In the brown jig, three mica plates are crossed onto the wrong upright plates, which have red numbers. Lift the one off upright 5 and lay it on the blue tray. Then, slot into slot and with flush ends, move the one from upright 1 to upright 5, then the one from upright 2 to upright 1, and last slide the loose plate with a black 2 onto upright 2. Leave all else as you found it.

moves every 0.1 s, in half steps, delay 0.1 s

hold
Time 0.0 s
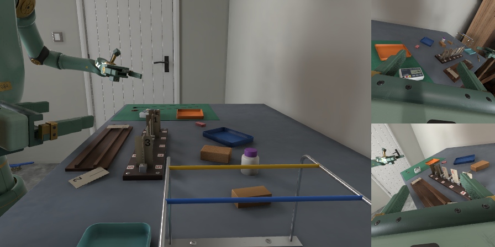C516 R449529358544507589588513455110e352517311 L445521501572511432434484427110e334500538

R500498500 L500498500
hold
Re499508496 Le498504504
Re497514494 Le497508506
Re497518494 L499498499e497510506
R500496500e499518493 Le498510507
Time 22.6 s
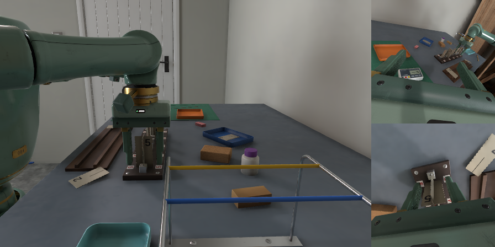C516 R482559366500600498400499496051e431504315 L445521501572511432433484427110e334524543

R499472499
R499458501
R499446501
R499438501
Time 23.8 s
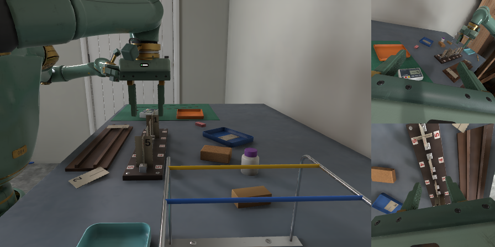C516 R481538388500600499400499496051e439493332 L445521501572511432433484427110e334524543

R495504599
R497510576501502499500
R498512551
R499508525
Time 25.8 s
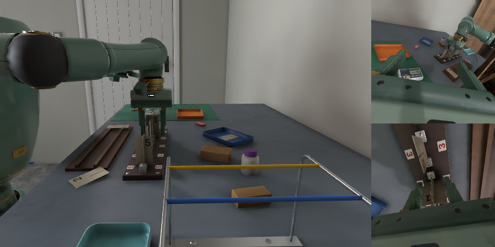C516 R480558414499600500400499496035e443505352 L445521501572511432433484427110e334524543

hold
hold
R500498500
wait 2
R500486500
R500470500
R500450500
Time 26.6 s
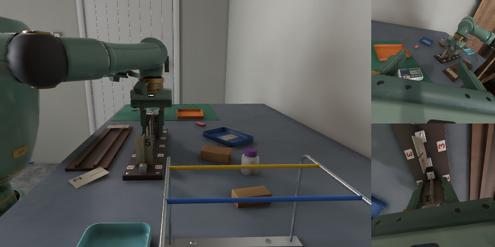C516 R480557414499600500400499496035e443505352 L445521501572511432433484427110e334524543

R500434500500500497500e501468499
R500422500
R498426504
R499438525
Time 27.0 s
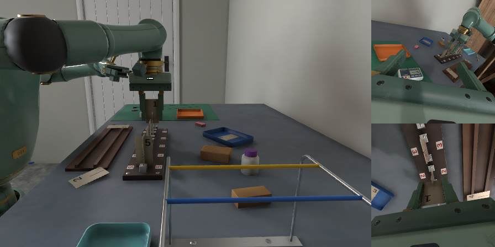C516 R480545414500600500400500496035e443498352 L445521501572511432433484427110e334524543

R496450549
R496474566500500500500
R497498568
R498516548
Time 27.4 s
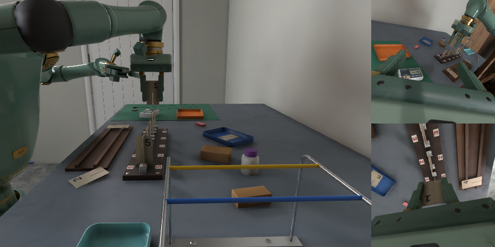C516 R479535423499600500400499496036e443491361 L445521501572511432433484427110e334524543

R499522525
R500516508
hold
hold
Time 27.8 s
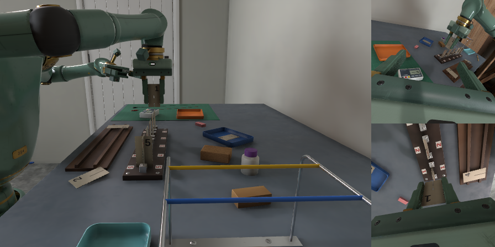C516 R479538430500600500400500496035e442493368 L445522501572511432433484427110e334524543

hold
R499506499
R497512497503500500500
R499514496
R500512497
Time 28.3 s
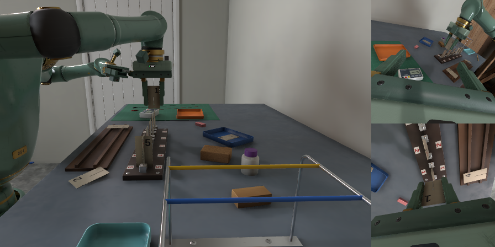C516 R479540430500600501400500496035e442494367 L445522501572511432433484427110e334524543

R500508500
hold
hold
hold
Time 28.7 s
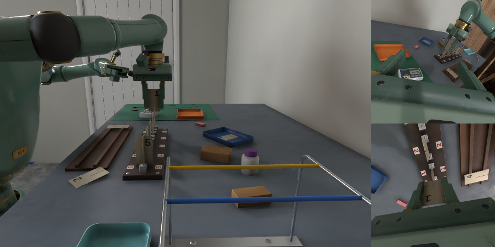C516 R479542430500600501400500496035e443495367 L445521501572511432433484427110e334524543

R499514501
R499528501
R499532501
R499530501
